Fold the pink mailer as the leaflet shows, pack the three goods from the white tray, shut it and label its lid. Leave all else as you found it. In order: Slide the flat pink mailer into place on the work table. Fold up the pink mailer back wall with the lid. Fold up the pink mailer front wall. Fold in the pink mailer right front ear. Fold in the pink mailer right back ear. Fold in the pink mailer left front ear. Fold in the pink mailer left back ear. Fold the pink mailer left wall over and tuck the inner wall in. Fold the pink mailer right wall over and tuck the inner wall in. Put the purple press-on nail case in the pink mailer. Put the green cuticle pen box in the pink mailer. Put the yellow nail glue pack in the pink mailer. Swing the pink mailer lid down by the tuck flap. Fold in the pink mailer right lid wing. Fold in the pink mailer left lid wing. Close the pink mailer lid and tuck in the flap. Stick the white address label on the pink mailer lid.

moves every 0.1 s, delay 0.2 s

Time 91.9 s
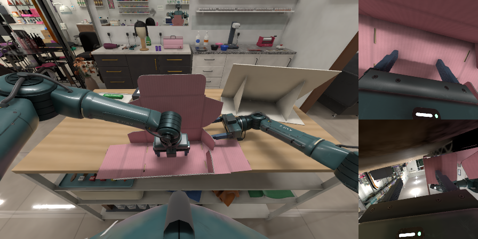C541 R531607348402521496504500400085e610576284 L495618324499597523600500505099e425540309 E500541

R477500497500500500460
R483501499500500500460
R489502500500500500460
R495501500500500500460
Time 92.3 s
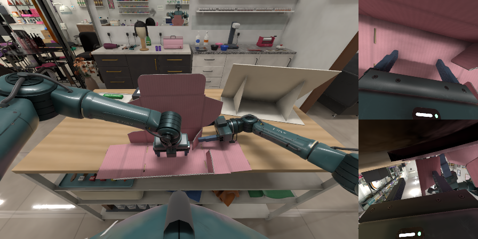C541 R520607344402521495505500400067e610577284 L495618324499597523600500505099e425540309 E500541

R499501500500500500460
R501501500500501500460
R501501500500501500490
R501501500500500500490
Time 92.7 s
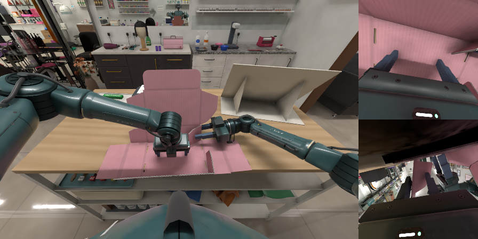C541 R518607344402521495505500400032e609578284 L495618324499597523600500505099e425540309 E500541

R501501500500500500479
R501501500
hold
R501501500
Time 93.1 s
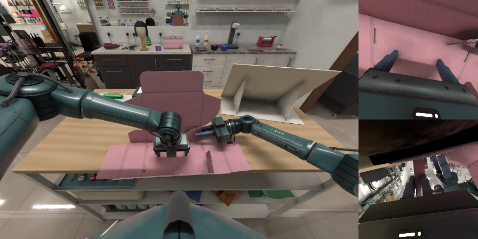C541 R518607343402521495505500400012e610578284 L495618324499597523600500505099e425540309 E500541

R502501502
hold
hold
hold
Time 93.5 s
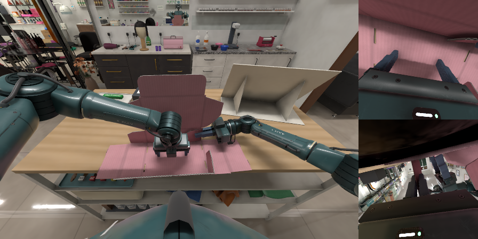C541 R519607343402521494506499400007e610578284 L495618324499597523600500505099e425540309 E500541

R503501503500502500540
R503501504500502500540
R503501506500502500540
R504501506500501500535
R506501507
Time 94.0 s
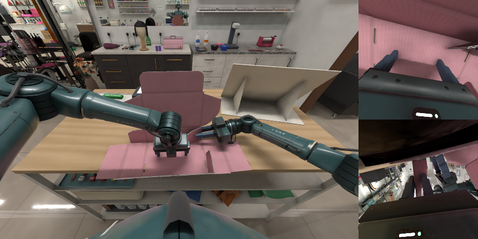C541 R519607343402521495505499400024e610577283 L495618324499597523600500505099e425540309 E500541

R512501506
R517500503
R520501502
R519501502
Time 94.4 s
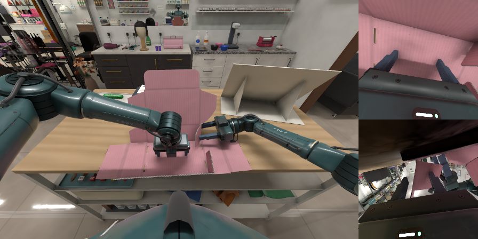C541 R523607345402521495505500400054e610577284 L495618324499597523600500505099e425540309 E500541

R511501502
hold
hold
hold
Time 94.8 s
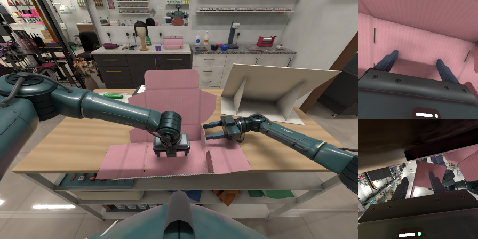C541 R530607346402521496505500400054e612576282 L495618324499597523600500505099e425540309 E500541

hold
R510491495500500500504 L497496499
R519482489500499499507 L492482499499500500494
R517479483502494495500 L479472498500500500500
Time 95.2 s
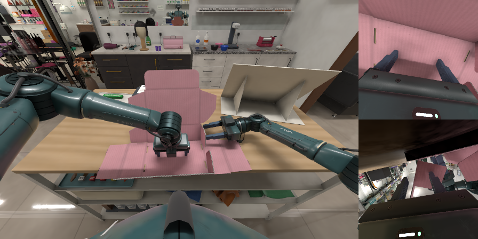C541 R530607345402521495505500400054e612576282 L495618323499597522600500505100e425540309 E500541

R507481479504490490500e512476498 L464475494500500500486e464481484
R499486480505488487500 L454485493
R495490482506488487503 L449494491500500500490
R493493484506488487500 L448497491
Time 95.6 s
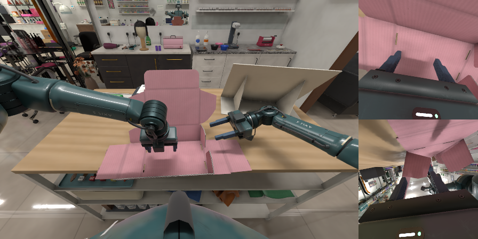C542 R536598338406532487515503401061e619569278 L483608322499598522600500505084e415534304 E500541

R492493484505487487500 L448497490499499500495
R492493485505487487500 L455498490496495499500
R493493485505488487503 L463499491492490497500
R493493485505488487500 L473499492490487495500
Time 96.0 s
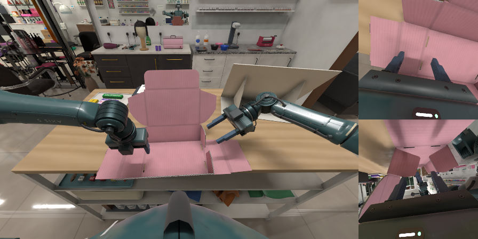C542 R532595330418551473534506406064e619562281 L461606317500598521600499506070e393533290 E500541

R493493485505488487500 L482499493489486495500e486501483
R494492486505488487500 L486500493489486495500e492500488
R494492486506488487503 L488499494489486494500
R492494488507488489500 L489500494489486494500
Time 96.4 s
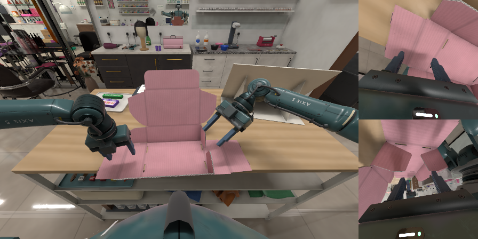C542 R530592323436568465552505415067e616556286 L450606314504600506596494526070e383535279 E500541

R491496490508487489500 L488500494489486495500
R491498493509487490500 L488499494489486495500
R490499495510487492505 L489499494489486494500
R489501497511487493500 L489499494490486494500
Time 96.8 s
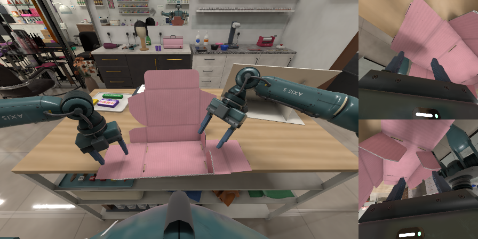C542 R526589319457582463568503427070e610550292 L445605311513599491588493547070e379536273 E500541

R489503499511487494500 L489499494490486494500
R489503500512487494500e485490511 L489499494489486494500
R488503501513487495505e485490510 L490499493489486494500
R487504502512487495500e486492509 L492500491490486492500
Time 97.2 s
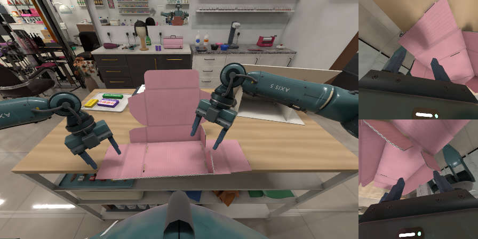C542 R522590318472591471582506443075e604546298 L440605308525595480575494566070e375539267 E500541

R488504502512488495500e484493509 L494501489491487491500
R488503502512488495500e485493508 L497501487492488490500
R488503502512487495505e483491508 L499501485494488488500
R487503501512487495500e482492508 L501502482495489486500
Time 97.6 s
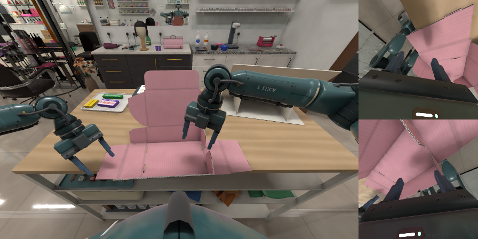C542 R516592318484598485592509462080e597542302 L437605304542587473559497581070e372541260 E500541

R487502502513487495500 L503503480495489486500
R487503502513487495500 L504503480495489486500
R487505502512487495506 L503503481496489485500
R486508504512487495500 L502503481496489485500
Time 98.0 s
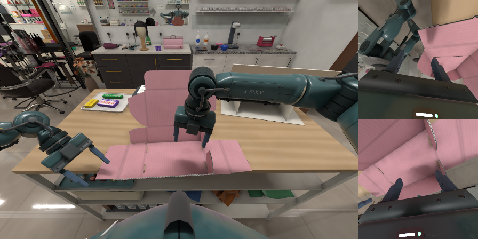C542 R511593319494600502598507483085e589539305 L438606296563574475542494590070e369545248 E500541

R485513506512488495507 L502503481496489486500
R487527510508492497500 L503503481496490486500
R489539512504496499500 L502502481496490486500
R492540511 L502502481495489486500e503503474
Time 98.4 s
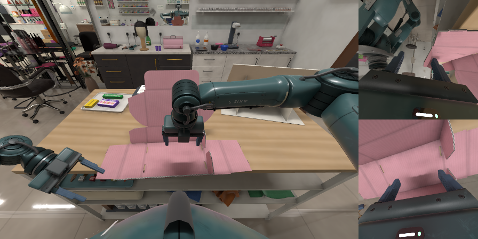C542 R504598321499598519600501502098e581538308 L439607287581556484525492597070e368547235 E500541

R495534507 L502502481495489485500
R498527503500500500500 L503502481496489485500
R500522501500500500503 L507502482496490486500e501495489
R500517500 L522502487497493490500e498494505
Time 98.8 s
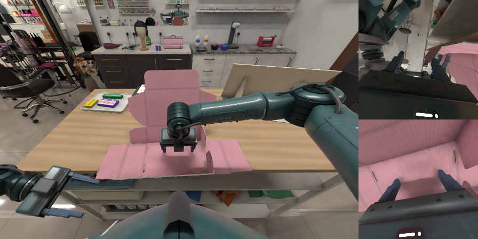C542 R501614325499598521600500504098e576546310 L440607279593536495507496600070e368547223 E500541

R500513500 L537502493498495494500e496498518
R500512500 L540501499498497497500
L534501502
L519500502
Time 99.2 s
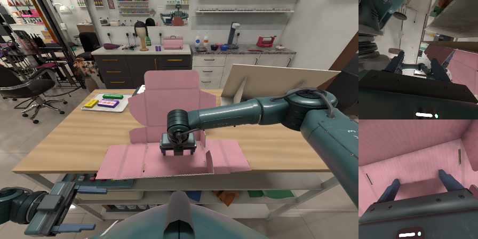C541 R501618326499598522600500504101e575549310 L452607275597522505495500600070e368545225 E500541

hold
hold
hold
hold
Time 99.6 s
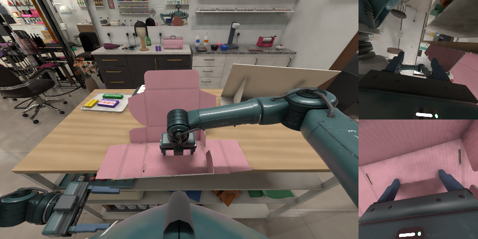C541 R501618326499598521600500504101e575549310 L459607275597522505495500600070e368547230 E500541

hold
L500501502
L500501503
hold
L499500502
hold
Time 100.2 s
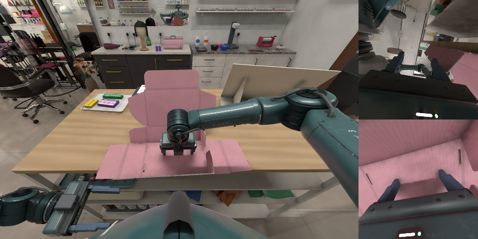C541 R501618326499598521600500504101e575549310 L459607275597522505495500600070e368547230 E500541

hold
L501500511500500499504
L503500521500500499511
L505500529500500500500
L506500534500500500506
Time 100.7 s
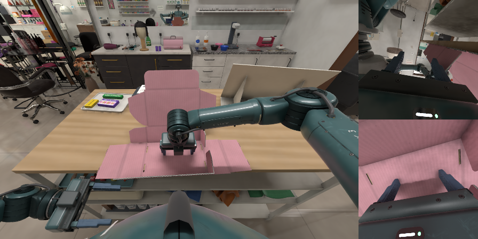C541 R501618326499598521600500504101e575549310 L459607278598521505495500600075e367547232 E500541

L509500534
L513500532
L521500527
L527500519500499500495
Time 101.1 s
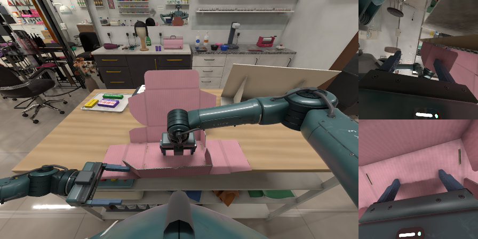C541 R501618326499598521600500504101e575549310 L462607292598521504496500600085e368550244 E500541

L527500511
L523500505500500500460
L517500503500500500460
L511501502500500500460
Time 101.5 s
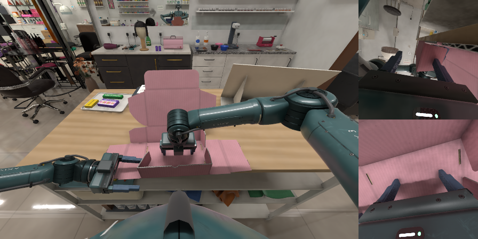C541 R501618326499598521600500504101e575549310 L473607299598522505495500600076e371553257 E500541

L505501502500500500460
L501501502500500500460
L499501502499500500460
L499501503499500500490
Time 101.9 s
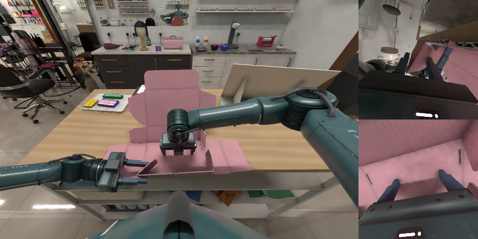C541 R501618326499598521600500504101e575549310 L477607299598521505495500600041e373554260 E500541

L499501503500500500490
L498501502500500500490
L498501502500500500476
hold
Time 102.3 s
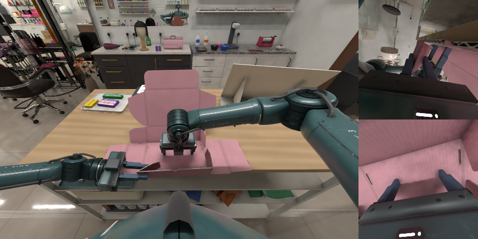C541 R501618326499598521600500504101e575549310 L477607300598521505495500600019e373554261 E500541

L499501502
L498501502
hold
L498501502499501500500
hold
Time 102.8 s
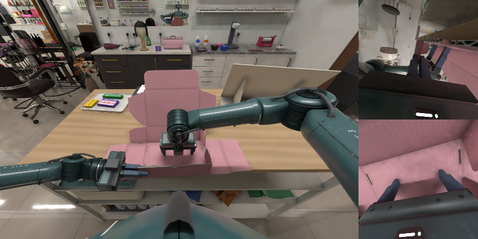C541 R501618326499598521600500504101e575549310 L477607300597522506494500600006e373554260 E500541

L498501501500501500540
L497501500500501500540
L496501498500501500540
L496501496500501500535
L494501494
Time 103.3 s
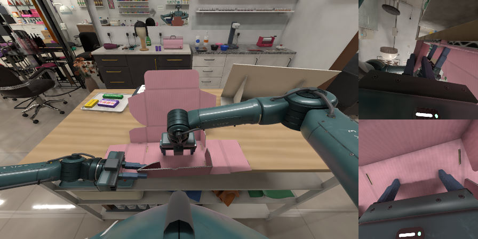C541 R501618326499598521600500504101e575549310 L476607300597522505494500600023e372554260 E500541

L488501496
L483501498
L480501500
L479500500499500500503
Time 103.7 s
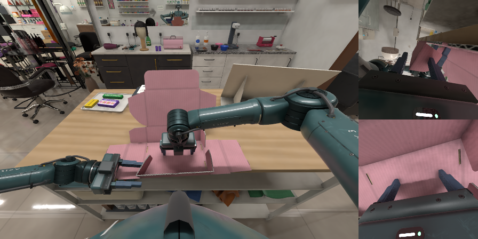C541 R501618326499598521600500504101e575549310 L472607298597522505495500600054e371553257 E500541

L475500503
L468501506500500500503
L460500509
L457500514
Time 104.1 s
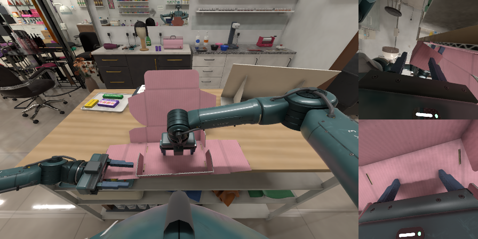C541 R501618326499598521600500504101e575549310 L462607298597522505495500600059e369551250 E500541

L467500529
L481500543500500500504e506501530
L491500551
L495500552
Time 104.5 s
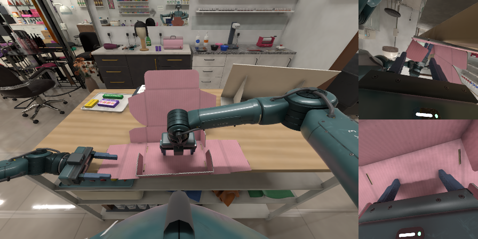C541 R501618326499598521600500504101e575549310 L446607307597522505495500600063e369550248 E500541

L496501552
L495500551500499500504
L495500551e521507539
L495500551e525508540
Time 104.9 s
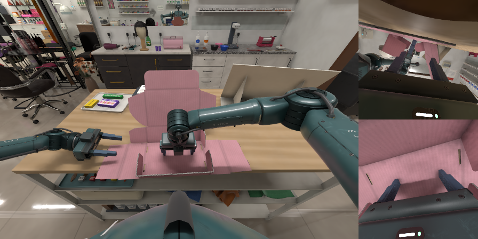C541 R501618326499598521600500504101e575549310 L443607329597522504495500600067e374552265 E500541

L495500553500500500500e531511540
L498501550e536514540
L511501541
L525501529500499500503
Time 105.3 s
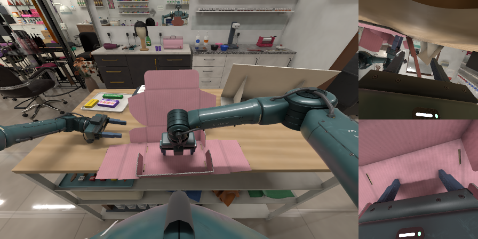C541 R501618326499598521600500504101e575549310 L441607351598522504496500600068e386556283 E500541

L532502517
L530502508
L518501503
L505501501
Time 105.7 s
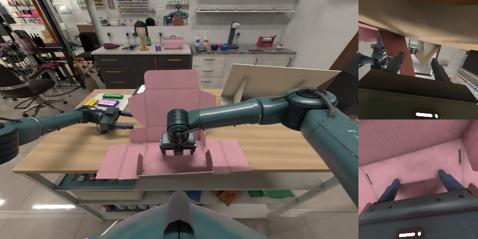C541 R501618326499598521600500504101e575549310 L452607362598522505495500600071e397560293 E500541

hold
hold
hold
hold
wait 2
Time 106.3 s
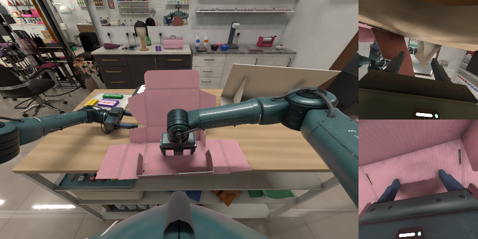C541 R501618326499598521600500504101e575549310 L455607362597522505495500600071e398560294 E500541

L500502501
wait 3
L502502492500500500504
L504502481500500500510
L505501473e477489481
L507502468499500500505e477489479
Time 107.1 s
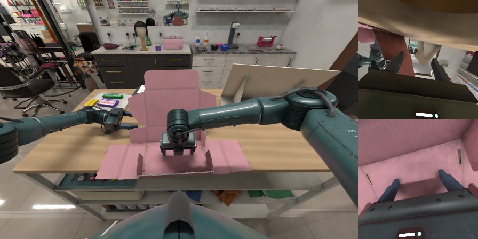C541 R501618326499598521600500504101e575549310 L455607360597522505495500600074e396560292 E500541

L510503468e480492479
L514502469500501500500
L523501477
L529501485500501500495
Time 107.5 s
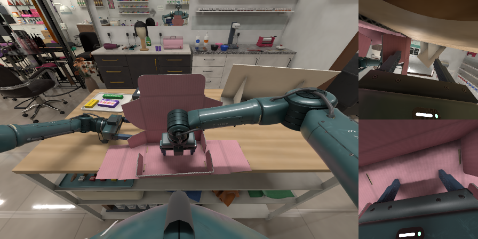C541 R501618326499598521600500504101e575549310 L458608347597522506494500600085e387556284 E500541

L529501493
L524501499499500500460
L518501501499500500460
L511501501500500500460
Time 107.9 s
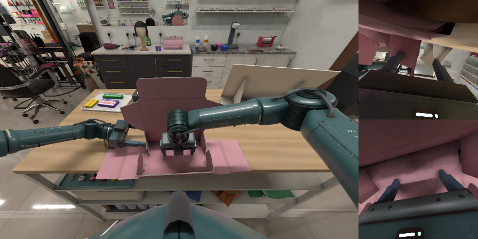C541 R501618326499598521600500504101e575549310 L470607339597522505495499600080e385556282 E500541

L505501501500500500460
L501502501500499500460
L499502501500499500460
L499501500500500500490e500497501
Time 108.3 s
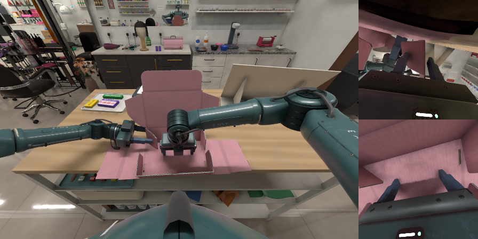C541 R501618326499598521600500504101e575549310 L475607339597522504496500600044e386557284 E500541

L499501499500500500473
hold
L499501500
hold
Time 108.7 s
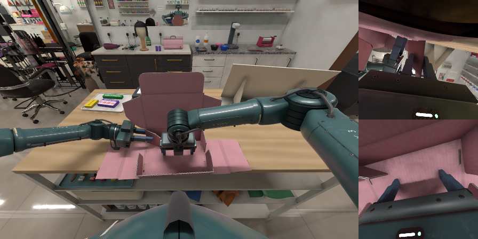C541 R501618326499598521600500504101e575549310 L475607339597522505495500600023e386556283 E500541

L498502500
L498502499
hold
hold
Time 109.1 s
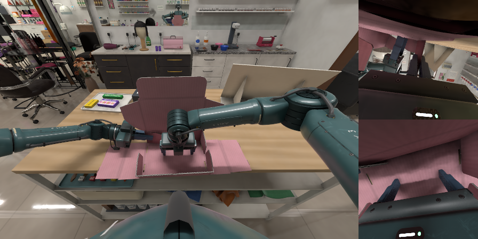C541 R501618326499598521600500504101e575549310 L475607338597522505495499600007e386556283 E500541

hold
L497502500499500500540
L497502501499500500540
R501512500 L496502503499499500540
L495501506499499499538
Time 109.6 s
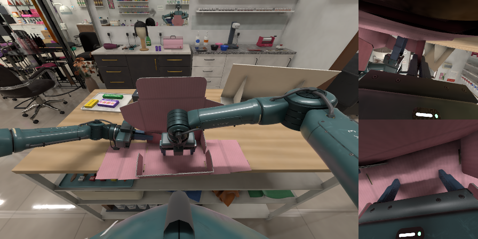C541 R501618326499598521600500504101e575549310 L475607338597522504496499600007e386556283 E500541

L492500507
L487500505
L483501502
L481501501
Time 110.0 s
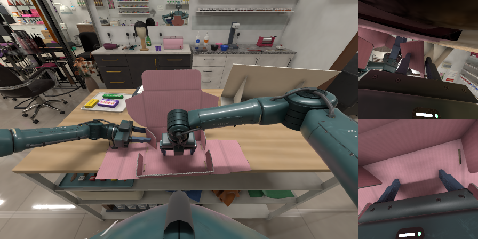C541 R501618326499598521600500504101e575549310 L472607340598521505495500600043e386556283 E500541

L482501501
L488501501
hold
hold
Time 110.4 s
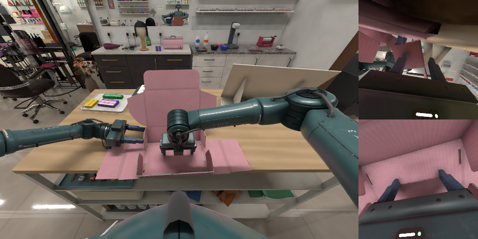C541 R501618326499598521600500504101e575549310 L465607340598521505495500600054e384556281 E500541

hold
hold
R501498498 L487500494500500501494
R502482495 L473499487500500501483e487493483
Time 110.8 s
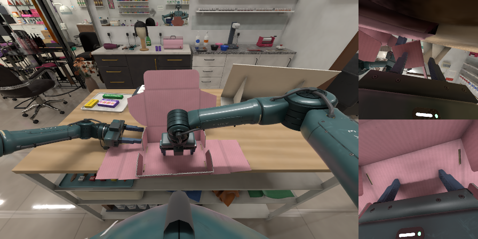C541 R501618326499598521600500504101e575549310 L463607340598521505495500600054e384556280 E500541

R501462494 L463497479500502503500e484488478
R502452492 L461496473501505506482e484486476
R504454492497502501500 L467498472501509509500
R506463492493506502500 L476500474502511512490
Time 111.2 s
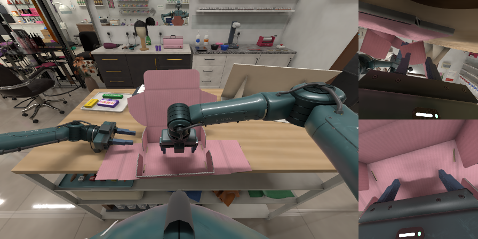C542 R502610324499598521600500504101e577545310 L454607334597524504496500600037e379553273 E500541

R509476494490510504500 L481500475502512514500
R510488495489512505500 L483499476502513514491
R510495496488512505500 L484499477502513514500
R510497496488512505500 L485500479503512514500
